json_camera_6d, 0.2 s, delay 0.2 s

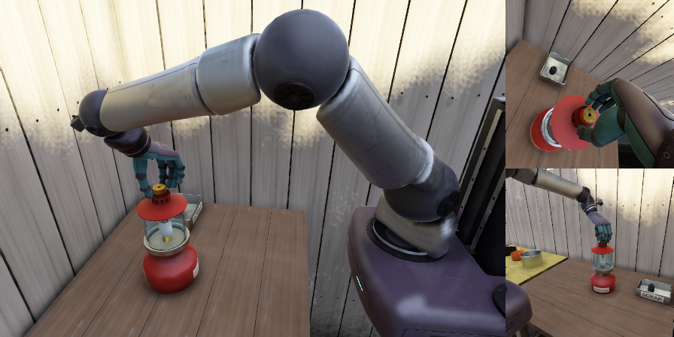R -220 42 703, -1 89 45, 37 -42 83, 40, tips 16 20 124, 22 75 126, 4 74 126, -13 73 121, -28 75 110. Base. Camera 1457, 1 -89 -46
{"arm": {"position": [-0.220, 0.042, 0.703], "rotation": [-0.928, -0.178, 0.327, 0.373, -0.416, 0.829], "gripper": 0.040, "thumb": [0.016, 0.020, 0.124], "index": [0.022, 0.075, 0.126], "middle": [0.004, 0.074, 0.126], "ring": [-0.013, 0.073, 0.121], "little": [-0.028, 0.075, 0.110]}, "base": [0.000, 0.000, 0.000]}

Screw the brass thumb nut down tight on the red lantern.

{"arm": {"position": [-0.217, 0.044, 0.701], "rotation": [-0.830, 0.254, -0.497, -0.558, -0.383, 0.736], "gripper": 0.039, "thumb": [0.016, 0.020, 0.124], "index": [0.021, 0.074, 0.126], "middle": [0.004, 0.074, 0.126], "ring": [-0.013, 0.074, 0.121], "little": [-0.028, 0.076, 0.110]}, "base": [0.000, 0.000, 0.000]}
